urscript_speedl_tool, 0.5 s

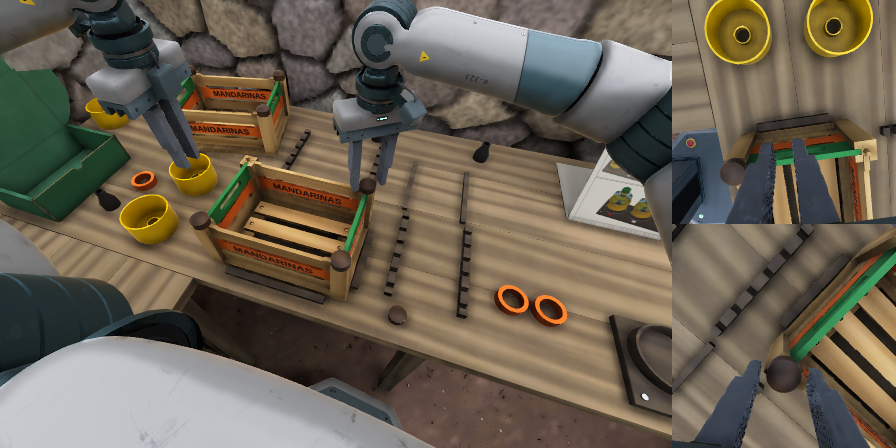R 64 408 408, 0 100 -1, -96 0 -29, 46. L -267 345 404, 0 100 0, 31 0 95, 18. Base. Head 24 53. Camera 559, 0 81 59, 100 0 0

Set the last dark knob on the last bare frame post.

speedl(in_tool([0.166, -0.123, -0.082, 0.00, 0.00, 0.00]), a=5) # right
rq_move(164) # right
speedl(in_tool([-0.135, -0.008, -0.032, 0.00, 0.00, 0.00]), a=5) # left
rq_move(152) # left
set_base([0.000, 0.000, 0.000])
set_head([0.00, 0.00])
